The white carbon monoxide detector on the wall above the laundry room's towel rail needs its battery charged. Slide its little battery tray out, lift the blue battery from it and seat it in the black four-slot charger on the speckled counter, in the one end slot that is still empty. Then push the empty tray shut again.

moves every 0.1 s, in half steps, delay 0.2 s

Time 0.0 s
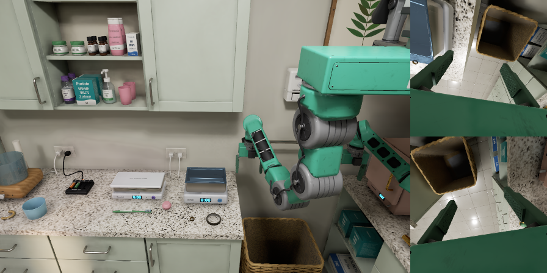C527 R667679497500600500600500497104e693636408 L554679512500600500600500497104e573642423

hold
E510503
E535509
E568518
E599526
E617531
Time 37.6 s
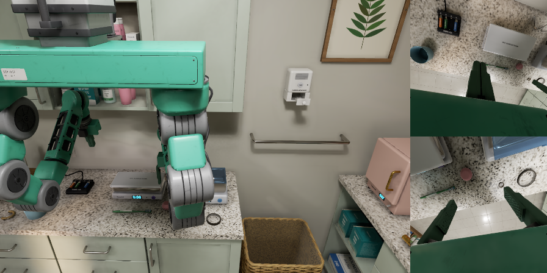C527 R464677486500600500600500496104e486637397 L374642505501597525600500497000e367634412

hold
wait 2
B500497500
B499492500
B499486500
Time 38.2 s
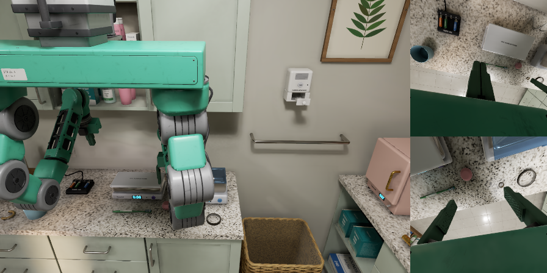C527 R464677486500600500600500496104e487637397 L375641505501597525600500497000e368633412

B499481500
B499476500
B498470500
B497465500
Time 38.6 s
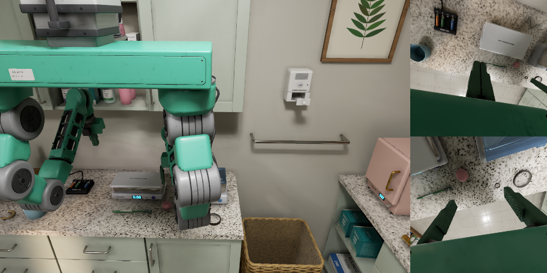C527 R470677486500600500600500496104e495637397 L381641504501597525600500497000e376633411

B497460500
B497457500
B497452500
B497448500
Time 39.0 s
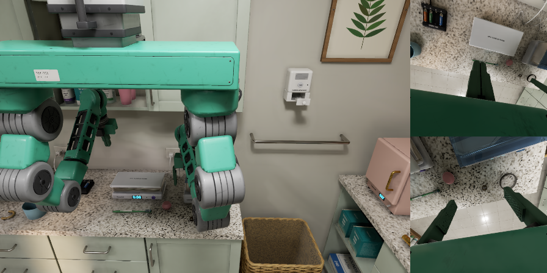C527 R486677484500600500600500496104e512637395 L397641503501597525600500497000e393633409

B497444500
B496441500
B496438500
B495434500
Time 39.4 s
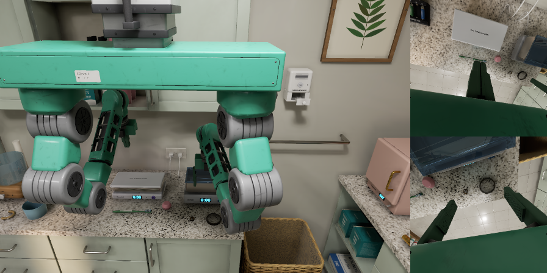C527 R510677482500600500600500496104e536637393 L421641501501597525600500497000e417633407

B495433500
B496431501
B496430501
B495428500
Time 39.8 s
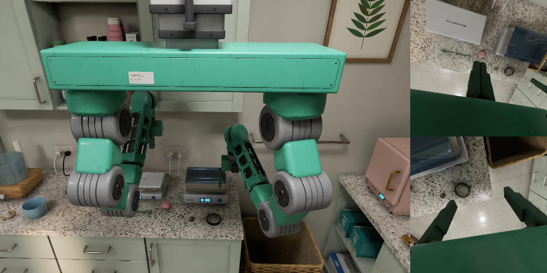C527 R539677479500600500600500496104e566637390 L450641497501597525600500497000e447633404

B495427500
B495428500
B495427500
B495428500
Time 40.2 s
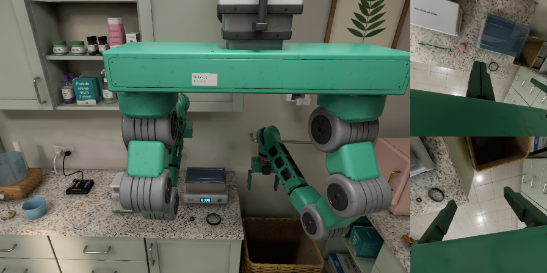C527 R571677476500600500600500496104e598637386 L482641494501597525600500497000e479633400

B495429500
B496431500
B496432500
B496434500
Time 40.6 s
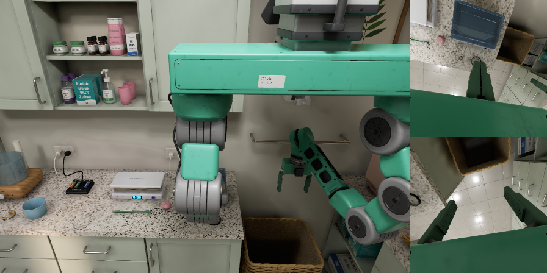C527 R603677473500600500600500496104e629637383 L514641491501597525600500497000e510633397

B496438500
L497500501 B496440500
B496444500
B496448500
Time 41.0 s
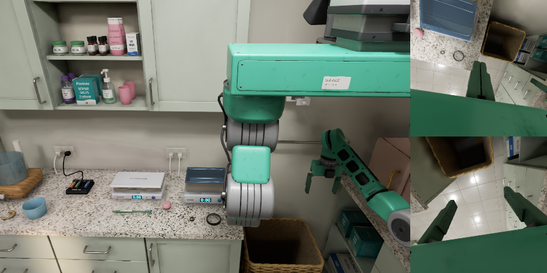C527 R631677470500600500600500496104e657637381 L542641488501597525600500497000e539633395

B497452500
B497456500
B497460500
B498465500
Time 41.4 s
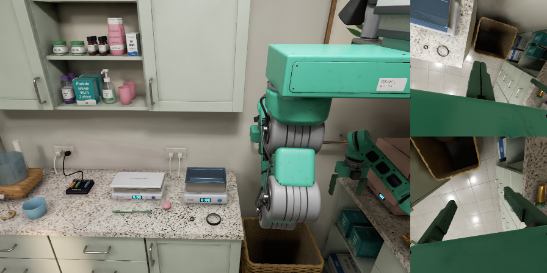C527 R654677468500600500600500496104e679637378 L565641486501597525600500497000e560633392

B498470500
B498475500
B499480500
B499486500
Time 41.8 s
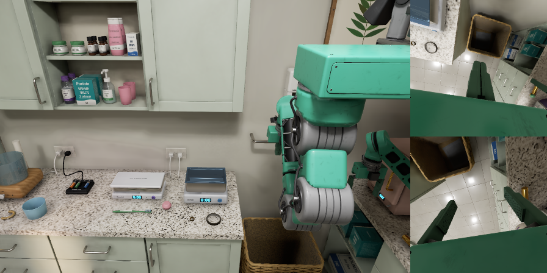C527 R669677466500600500600500496104e693637377 L580641485501597525600500497000e574633391

hold
hold
hold
hold
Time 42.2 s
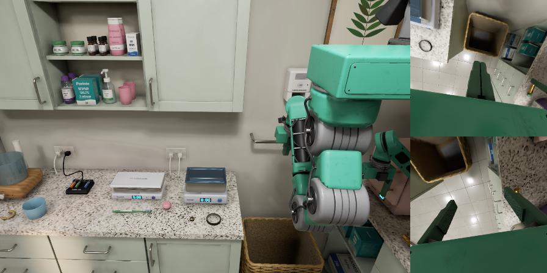C527 R674677465500600500600500496104e696637377 L585641484501597525600500497000e578633391

hold
hold
L508490509503500499500
Re500502500 L516480521504500500500e503486515
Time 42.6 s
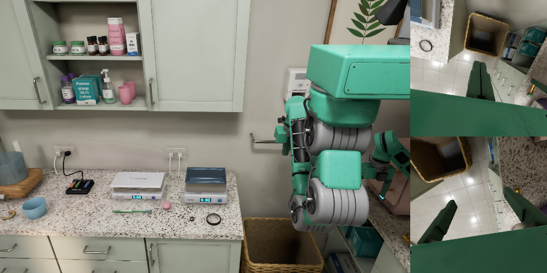C527 R673677466500600500600500496104e696637377 L584641484501597525600500497000e577633391

Re500504500 L527470534507500499500e505476524
Re500504500 L532462541509500500500e507476532
L541452553512500500500
L548442562514500499500
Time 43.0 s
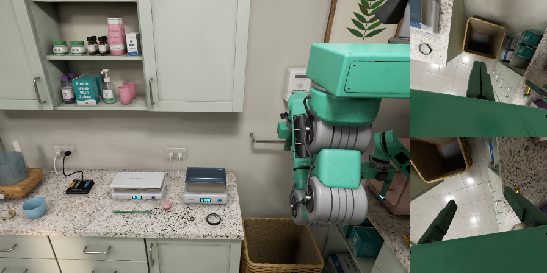C527 R674677466500600500600500496104e696637377 L589636490501596529600500497000e578630395

L555434570516500500500
L558432572516500500500
L559430575516500500500
L557430574517500498500
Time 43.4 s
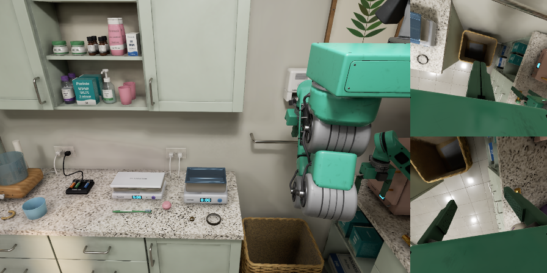C527 R674677466500600500600500496104e696638377 L600623504500592538600501497000e583626409

L555432570517500498500
L552440566514500499500
L540452564512500500500
L527466561510500499500
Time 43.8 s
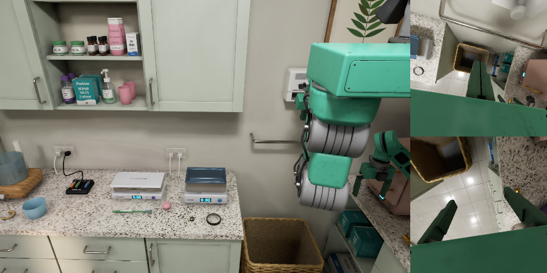C527 R674677466500600500600500496104e696638377 L611610518501588548600500498000e589620423

L513484554
L506496547
L501500542
L500500541
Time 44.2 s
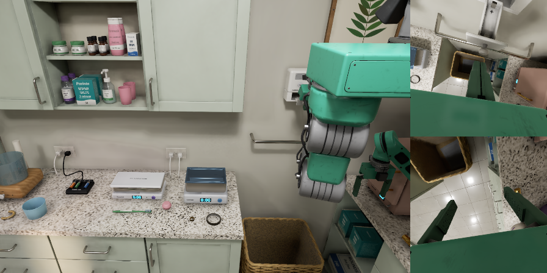C527 R674677466500600500600500496104e696638377 L615605529501586551600500498000e592615431

L501500547
L502500554
L500500557
L499498555
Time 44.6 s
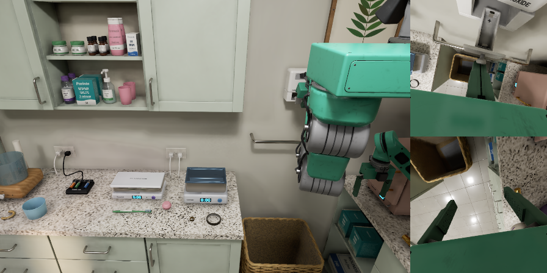C527 R674677465500600500600500496104e696638377 L615605539501586551600500498000e593612437

L499498546
L500498537
L500498528
L499498522
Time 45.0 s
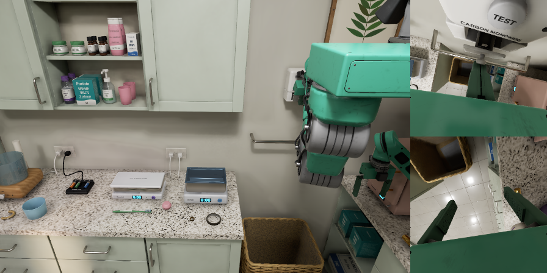C527 R674677465500600500600500496104e696638377 L615605548501586551600500498000e594608443

hold
L499498506
hold
hold
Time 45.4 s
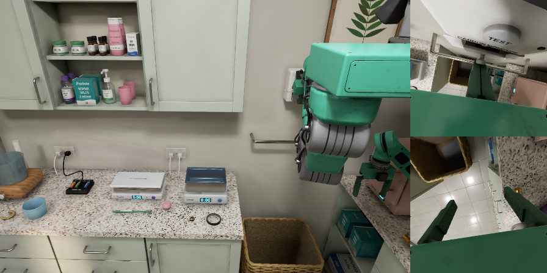C527 R674677465500600500600500496104e696638377 L616605550502586551600500498000e594607444

L499498490502500501507
L497496473502500501510
L498494451500500500511
L498492439500500500528
L495486440503500499500
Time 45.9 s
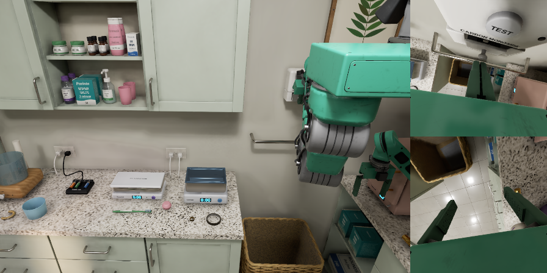C527 R674677466500600500600500496104e696638377 L615605545501586552600500498008e593609441

L494482446504500500533
L493478448507500499500
L495474449509500500540
L494476450509500500540
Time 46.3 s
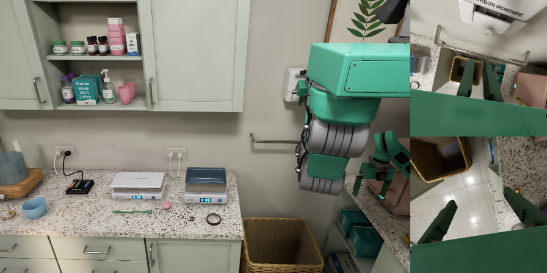C527 R674677466500600500600500496104e696638377 L614601534502583555600500498026e592614434

L493476455507500499540
L492480461504500500534
L494482469504500500531
L497488477504500500500
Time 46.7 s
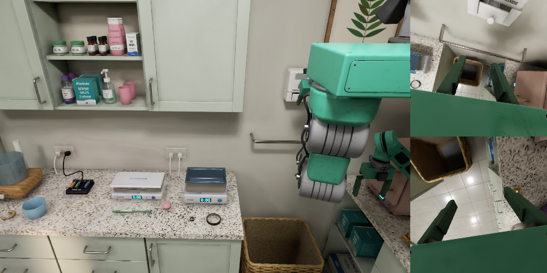C527 R674677466500600500600500496104e696638377 L613596524502580560600500497062e592617428

L498490483
L499496490
hold
hold
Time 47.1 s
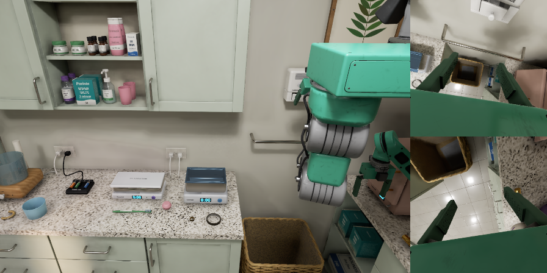C527 R674677466500600500600500496104e696638377 L612594521502579561600500497084e591618426

hold
hold
hold
hold
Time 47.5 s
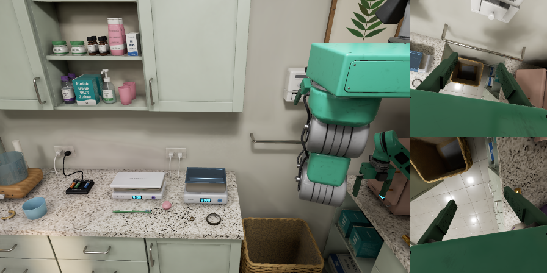C527 R674677466500600500600500496104e696638377 L612594521502579561600500497084e591618426

hold
hold
hold
hold
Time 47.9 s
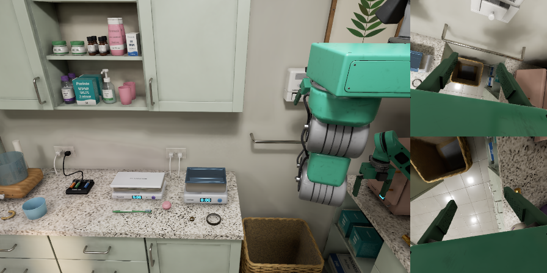C527 R674677466500600500600500496104e696638377 L612594521502579561600500497084e591618426

done
